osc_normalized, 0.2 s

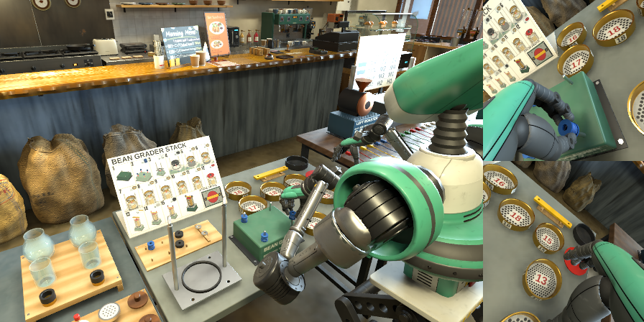R 464 -248 218, 0 0 -100, 100 0 0, 96, tips 15 -12 123, 21 106 124, 4 106 125, -13 107 122, -28 104 102. L 423 55 134, 2 0 -100, -98 -18 -2, 14, tips 15 -32 124, 24 -60 126, 6 -63 125, -10 -42 56, -22 -42 51. Base. Camera -212 717 790, 73 -51 -45, -56 -83 1

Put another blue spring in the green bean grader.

[0.000, 0.000, 0.000, 0.000, 0.000, 0.000, -1.00, 0.000, 0.000, 0.000, 0.000, 0.000, 0.000, 0.000, 0.000, 0.000, 0.000, 0.000, 0.000, 0.000, 0.000, 0.000, -0.001, -0.003, -0.086, 0.000, 0.000, 0.000, 0.99, 0.000, 0.000, 0.000, 0.000, 0.000, 0.000, 0.000, 0.000, 0.000, 0.000, 0.000, 0.000, 0.000, 0.000, 0.000, 0.000, 0.000, 0.000]
